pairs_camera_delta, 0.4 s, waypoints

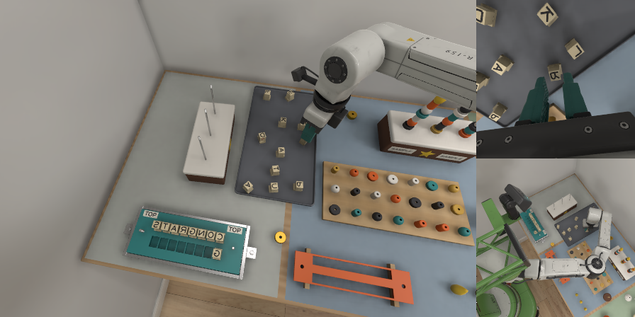R 187 -67 579, 0 43 90, 65 -68 33, 24. Base. Head 11 64. Camera 1350, 0 -43 -90

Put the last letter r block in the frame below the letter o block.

position x=-1 y=+9 z=+22 rotation rx=-0.1 ry=-0.4 rz=-0.8 | base forward=+0 left=+0 turn_left=+0.0 | head pan=+0.2 tilt=-0.1
